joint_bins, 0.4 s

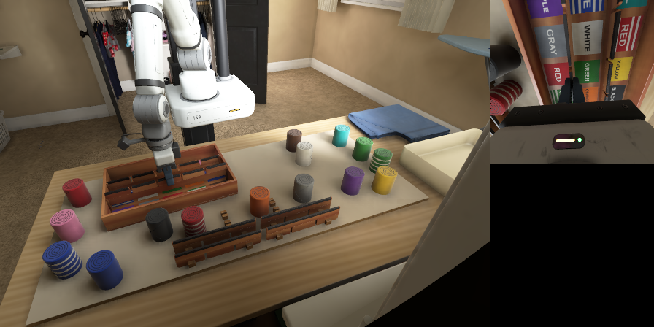R joints 25 36 117 0 27 -117, 483 -196 69, 0 0 -100, -100 -2 0, 3. Torso joints 483. Base. Camera 1115 -189 559, -76 27 -59, 36 93 -2

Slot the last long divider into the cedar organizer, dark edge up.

128 133 128 128 124 128 0 128 128 128 128
